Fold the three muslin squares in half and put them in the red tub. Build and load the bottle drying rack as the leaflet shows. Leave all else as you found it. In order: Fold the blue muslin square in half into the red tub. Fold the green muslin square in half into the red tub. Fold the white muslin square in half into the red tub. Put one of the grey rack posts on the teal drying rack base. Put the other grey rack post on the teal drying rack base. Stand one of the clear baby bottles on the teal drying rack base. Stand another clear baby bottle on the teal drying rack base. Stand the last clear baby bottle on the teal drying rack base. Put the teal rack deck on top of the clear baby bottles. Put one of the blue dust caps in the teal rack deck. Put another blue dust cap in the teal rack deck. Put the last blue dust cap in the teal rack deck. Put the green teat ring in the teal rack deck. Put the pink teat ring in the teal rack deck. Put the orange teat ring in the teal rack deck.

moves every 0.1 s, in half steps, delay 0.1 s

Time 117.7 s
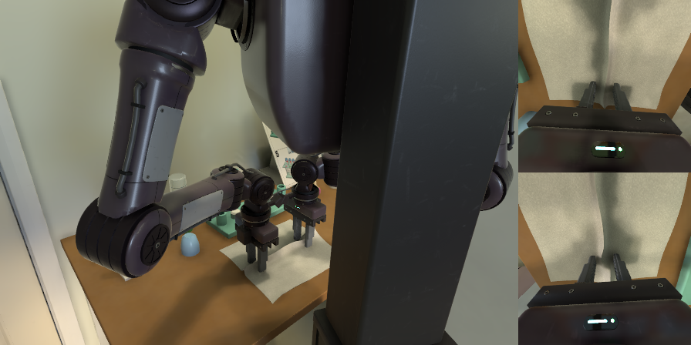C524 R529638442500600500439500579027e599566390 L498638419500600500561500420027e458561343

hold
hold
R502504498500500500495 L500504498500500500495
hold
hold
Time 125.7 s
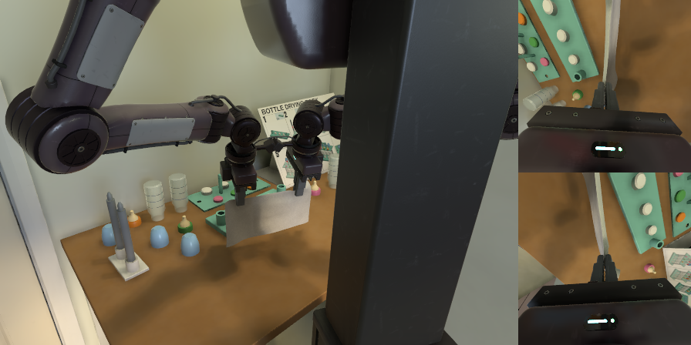C524 R525603447493597523472476593002e613537403 L488603436493597523528524407002e438530356

hold
hold
hold
B500500496
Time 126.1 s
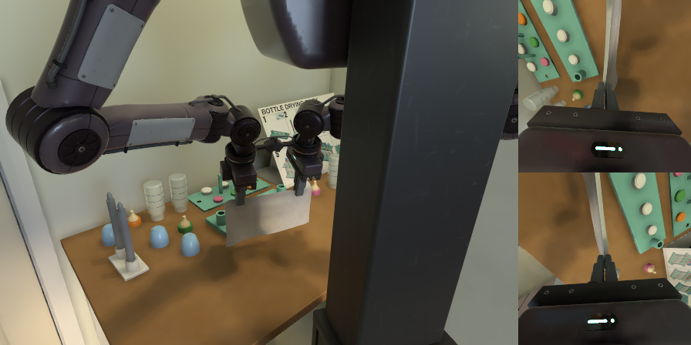C524 R525603447493597523472476593002e613537403 L488603436494597523528524407002e438530356

B500500486
B500500475
L502498498500500502500 B500500464
B500500454
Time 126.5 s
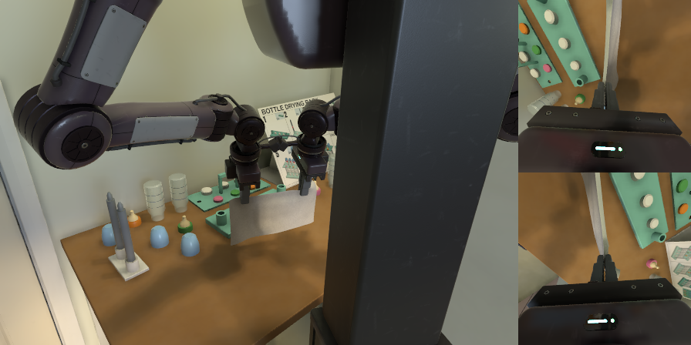C524 R531603448495597524479476595002e615537397 L493603439495597524521524405002e437531363

B500500445
B500500438
B500500432
B500500428
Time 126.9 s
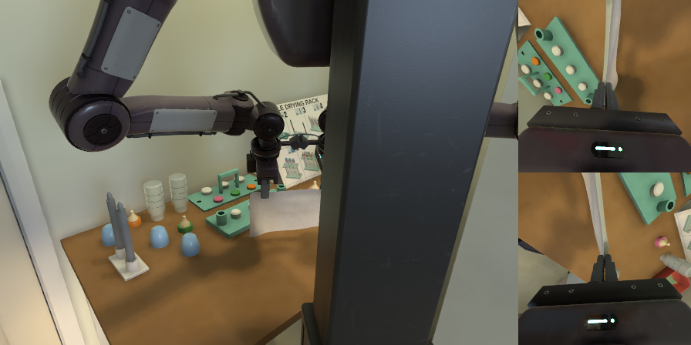C524 R547603447499597524497476597002e620537382 L508603446499597524503524403002e439531382

B500500425
B500500424
B500500425
B500500428
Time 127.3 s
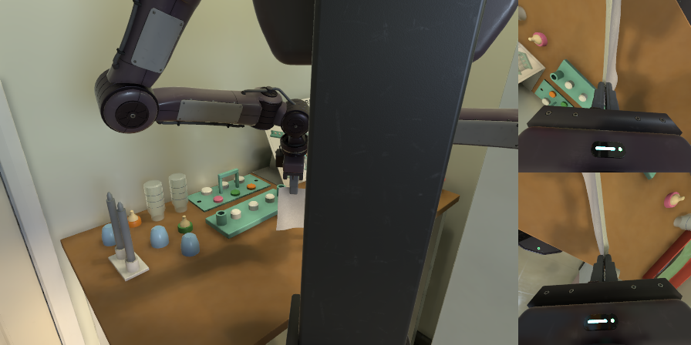C524 R566603443505597524520476595002e621537361 L528603451505597524480524405002e445531404

B500500432
B500500438
B500500446
B500500454
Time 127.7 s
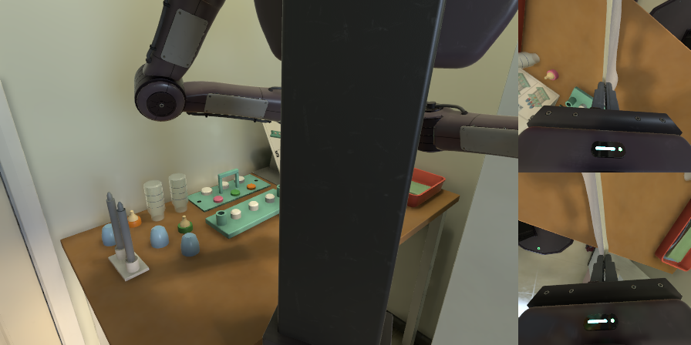C524 R580603435509597522538476589002e619537345 L544603450509597522462524411002e455531421

B500500464
B500500474
B500500486
hold
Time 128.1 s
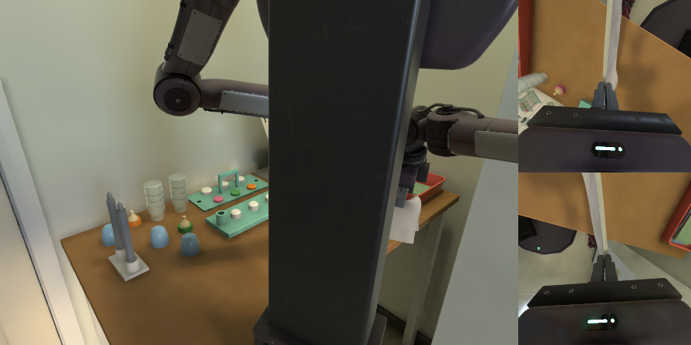C524 R586603431511597521545476586002e617537338 L552603449511597522454524414002e460531428

hold
B500500500
hold
hold
R500498502 L502498502
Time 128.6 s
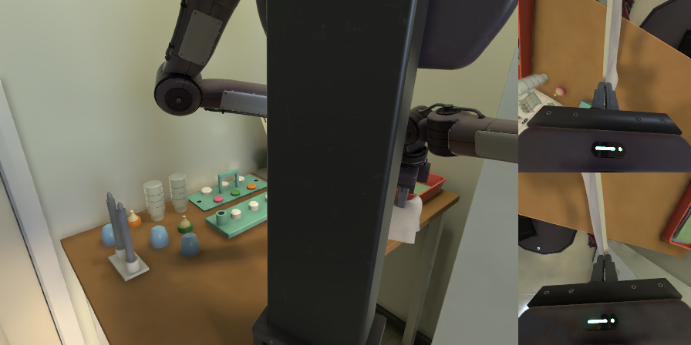C524 R586603431511597521545476586002e617537338 L551603449511597521454524414002e460531428

R501496506502502498500 L502496509502502498500
R503492513505506497500 L507492518505506497500
R506488522505508497500 L508488528505508497500
R506486530507508495500 L512486539505508495500
